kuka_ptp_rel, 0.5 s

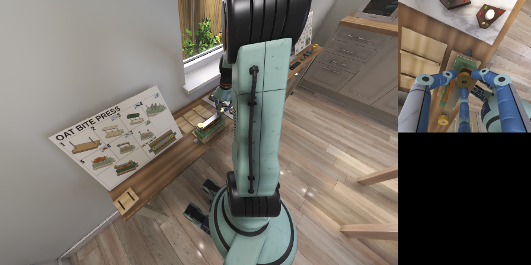R joints 55 14 112 13 48 135, 243 -352 113, 0 0 -100, -95 30 0, 32, tips 0 -24 146, 20 12 146, -21 11 146. Torso joints 147. Base. Camera 27 151 628, 35 -48 -81, -81 -59 0

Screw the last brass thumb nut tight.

PTP_REL {A1 -0.03, A2 -0.16, A3 -0.23, A4 -0.18, A5 0.47, A6 -59.26}
GRIP(41.0)
SET_thumb({thumb_x 0.0, thumb_y -1.0, thumb_z 1.0})
SET_index({index_x 0.4, index_y 0.7, index_z 1.1})
